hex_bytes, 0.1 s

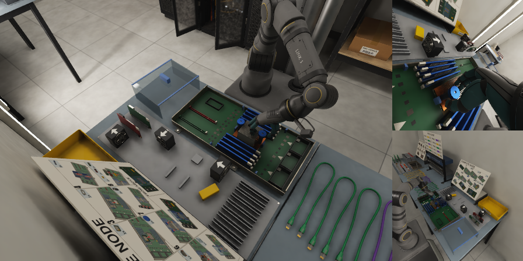R 184 610 413, 0 100 1, -96 0 28, 37, tips 12 15 104, 17 68 105, 3 63 105. Base. Camera 684, -4 81 58, 100 5 0

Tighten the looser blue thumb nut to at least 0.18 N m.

80B8017FC80080059589280080080080B7EE7FC800800800800800800
